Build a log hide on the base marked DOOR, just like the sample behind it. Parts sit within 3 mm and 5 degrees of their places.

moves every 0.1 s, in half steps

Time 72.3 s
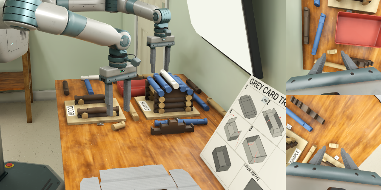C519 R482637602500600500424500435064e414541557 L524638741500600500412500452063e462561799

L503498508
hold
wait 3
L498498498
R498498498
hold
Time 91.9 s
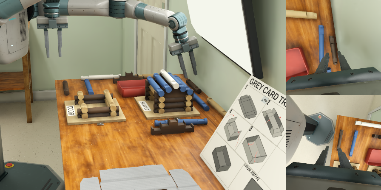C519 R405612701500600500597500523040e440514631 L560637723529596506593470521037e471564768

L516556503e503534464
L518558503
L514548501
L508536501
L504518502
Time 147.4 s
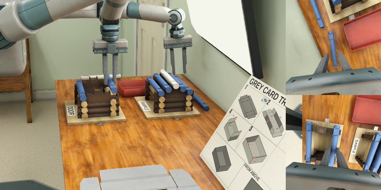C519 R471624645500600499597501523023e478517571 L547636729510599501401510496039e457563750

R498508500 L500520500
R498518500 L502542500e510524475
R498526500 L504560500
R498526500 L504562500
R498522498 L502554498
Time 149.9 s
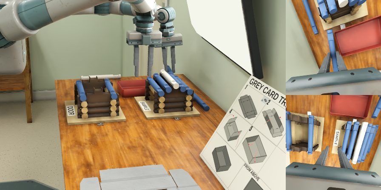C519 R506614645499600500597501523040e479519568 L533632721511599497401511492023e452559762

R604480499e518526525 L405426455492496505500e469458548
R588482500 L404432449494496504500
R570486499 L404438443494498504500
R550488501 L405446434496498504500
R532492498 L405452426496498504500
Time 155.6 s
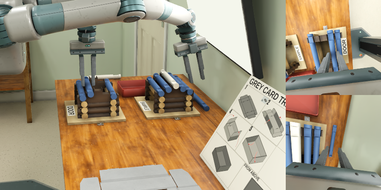C519 R561628671524597505594475522040e489541604 L450624641500600500403500477028e462542723

R506568522499500512500 L498460522500508500500
R497548512499500514500 L497460546500518500512
R494524506 L498466584500532498500
L498476618500546498500
L498488644500556498500
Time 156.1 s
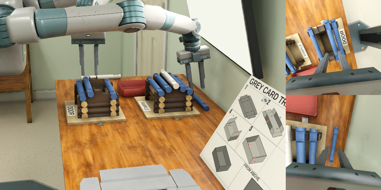C519 R561636673517598504596482522040e490551612 L450617655501600500400501497040e459539736

L497500659500562500500
L497514663502564500500e435528667
L497524663502566500500e423536664
L497532661502566502500e413540654
L497536661502566502500
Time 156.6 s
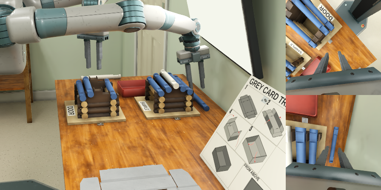C519 R561636673518598504596482522040e490551612 L450621690501600499410501544040e445545771

L497538661502566500500
L497538661502566500500
L497538659502566500500
L497538659504566500500e367536608
L497538657504566500500e366528594
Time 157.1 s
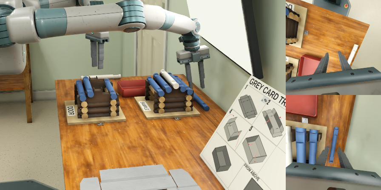C519 R561636673518598504596482522040e490551612 L450629724500600499441501581040e419554800

L499536652502564500500e373524575
L497532635502556500500e386520560
L498528612502548498500
L498520580502534498500
L500510552502524500500
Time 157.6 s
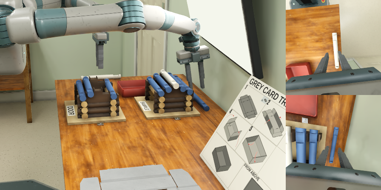C519 R561636673518598504596482522040e490551612 L450636749500600499473501596040e395559813

L500504528
L499502510502506500500
hold
hold
hold
hold
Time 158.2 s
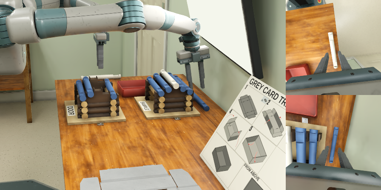C519 R561636673518598504596482522040e490551612 L450637752500600500477500597040e392559814

R498498496
R498498494 L502496494
hold
hold
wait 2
R502518498
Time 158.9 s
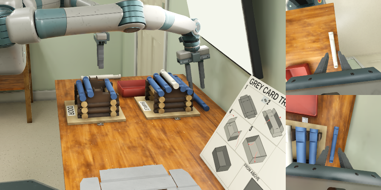C519 R561636673518598504596482522040e490551611 L450636751500600500477500597040e393559813

R506540498500502500500
R510560499
R510562499
R508552499
R504538500
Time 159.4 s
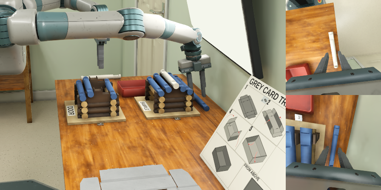C519 R563647673517598504596483521040e490559615 L451636751500600500477500597040e393559813

R502520498
hold
hold
R498500498500500500460
R498500496
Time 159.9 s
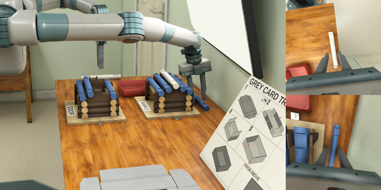C519 R564650673517598504596482521029e490561616 L450636751500600500477500597040e393559813

hold
R498498496
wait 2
R498496496
R496484496
R492466497500500498500
R488430495501500492500e504440474
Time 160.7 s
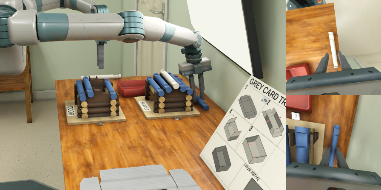C519 R564648673517598504596482521024e490560615 L451636751500600500477500597040e393559813

R479396493503502488500e503408456
R463366489503502488500
R445354482503502490500
R416362474502500496500
R391380465500498502500
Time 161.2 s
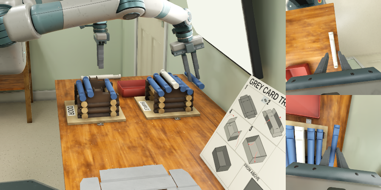C519 R555623671526596505594473520024e488536601 L450636751500600500477500597040e393559813

R365412457498498506500e470404418
R348438452499498508500e468418418
R338468449499500508500e466432422
R334488447499500510500e469448430
R332504448e472460438
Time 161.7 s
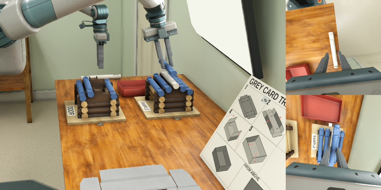C519 R525610662524597505595476521024e481517582 L450636751500600500477500597040e393559813

R332514450499500510500e476468448
R330520450499498508500e479474455
R332522450497498510500e482478465
R334522449e482480473
R338524451497500508500e487484483
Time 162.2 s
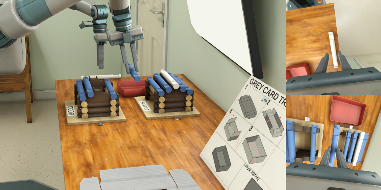C519 R490614651519598504596481522024e475510572 L450636751500600500477500597040e393559813

R355524456499500508500e491490493
R377524462e498496500
R410520472498500506500e502500504
R441516482e505504508
R467508490e504504506
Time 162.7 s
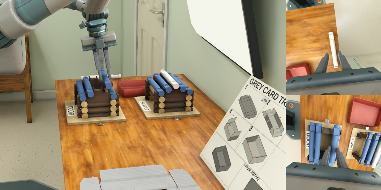C519 R466619644516599503596484522024e474508572 L450636751500600500477500597040e393559813

Re504504502
hold
R498500498
hold
hold
hold
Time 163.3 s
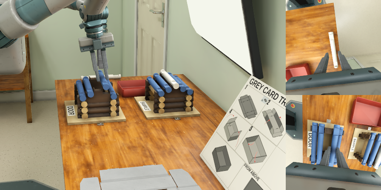C519 R464619644515599503596485522024e474508572 L450636751500600500477500597040e393559813

R500508498 L500520500
R500518496 L502540500
R500526496 L502560500
R498526496 L502562500
R498522498 L500552500
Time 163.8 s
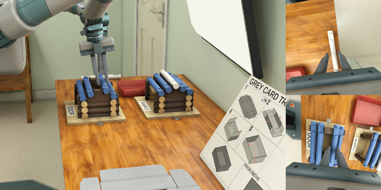C519 R464624644515599503596485522024e476511573 L451646752500600500477500597040e394563813

R498516498 L498538500
L498520498
R498502498500498500510 L498510498
R498498498500498500505e498496500
R498496498e498496498 L500498498500500500460
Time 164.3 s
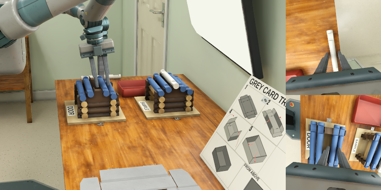C519 R464625644515599503596485523028e477513574 L451650752500600500477500597040e394566813

R498494498e498494498 L498498498
R498492498e498494496
R496482496e493488492
R496472496e489484489
R502458494e482476475
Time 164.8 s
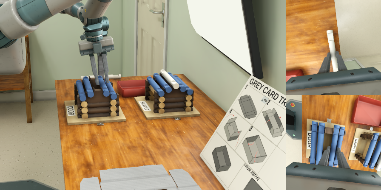C519 R464622643515599503596485523029e476510573 L451650752500600500477500597022e394566813

R515450489500500502540e475476464 L498494498
R545450481500500506540e474488448 L498484496
R576454475499500508540 L499470490500496500500
R608460466499502512540 L500456466500486500500
R626460461497500512540 L501446434500474502500e555474480
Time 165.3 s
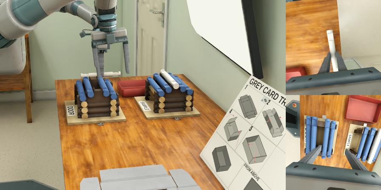C519 R478612639509600502597490523112e471508562 L451645749500600499473501596022e395564813

R633460457497500512526 L503438398500462502500
R629460457497500510500 L505430371498452504500
R614464462497500510500e505520488 L502428358498444504500
R594470469499500508500e508514501 L504426351496442504500
R567478479498500504500 L502426352496440504500
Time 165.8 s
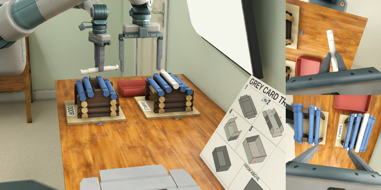C519 R503605631500600501597500523128e471514555 L452631721498600499440500580022e416557801

R545484487498500502500 L504426351494440504500e614452404
R522492492 L504430349496440502500e609448396
L505434347496440502500e604446384
R500498498 L505442345496438500500e598448375
L507450343498436500500e591450367
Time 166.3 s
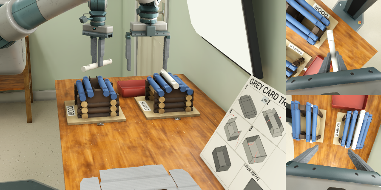C519 R507604630499600500597501523128e472515555 L453617689498600496411500546022e440546778

L509462343500436500500e584454356
L511474341502434500500
L511484343504434500500
L511494347504434498500
L509504367504442498500
